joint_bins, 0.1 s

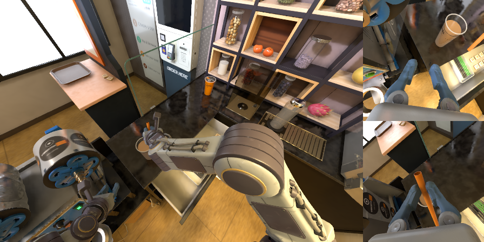R joints 140 -10 23 98 30 14 28, 557 -111 497, 85 -8 -53, -19 -97 -16, 10. L joints 113 43 62 119 40 25 133, 459 123 414, 64 -30 -71, -43 -90 0, 24. Torso joints 742. Base. Camera 221 -44 957, 50 -36 -79, -59 -81 0

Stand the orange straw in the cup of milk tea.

125 127 124 118 118 130 114 21 128 128 128 128 128 128 128 85 128 128 128 128
